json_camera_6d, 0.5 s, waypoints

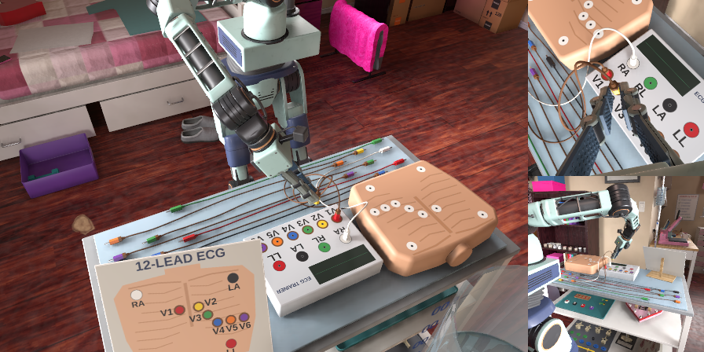R 106 38 958, 58 61 54, 2 65 -76, 13. Base. Camera 860, 0 -72 -69
{"arm": {"position": [0.106, 0.038, 0.958], "rotation": [0.813, -0.453, -0.366, 0.021, 0.651, -0.759], "gripper": 0.013}, "base": [0.000, 0.000, 0.000]}

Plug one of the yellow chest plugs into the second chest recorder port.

{"arm": {"position": [0.128, 0.075, 0.991], "rotation": [0.790, -0.463, -0.402, 0.011, 0.666, -0.746], "gripper": 0.000}, "base": [0.000, 0.000, 0.000]}
